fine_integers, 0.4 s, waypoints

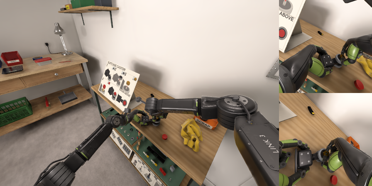R 587 -128 40, 0 2 -100, 75 -66 -1, 5, tips 17 33 106, 18 62 107, 7 43 65, -9 41 58, -21 40 53. L 595 -55 29, -7 -83 -56, -99 11 -3, 45, tips 20 -17 124, 25 -78 125, 8 -77 125, -10 -43 56, -22 -41 51. Base. Camera 108 -2 574, 83 -2 -56, -3 -100 0
58718,-12826,4044,-28522,-12823,-183,509,1743,3272,10568,1805,6215,10682,662,4348,6530,-943,4101,5795,-2096,3960,5291,59504,-5543,2931,15189,-17274,8432,4494,1976,-1742,12408,2464,-7771,12542,803,-7701,12492,-995,-4275,5559,-2179,-4133,5072,0,0,0

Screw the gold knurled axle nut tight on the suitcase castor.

58759,-12595,4041,-31296,-103,22,513,1755,3139,10577,1820,6346,10709,663,4344,6530,-959,4122,5849,-2108,3978,5317,59164,-5397,1379,15304,-17250,8027,3002,2152,-7039,9909,2068,-4749,11649,526,-4934,11435,-1011,-4257,5560,-2140,-4134,5079,24,11,3
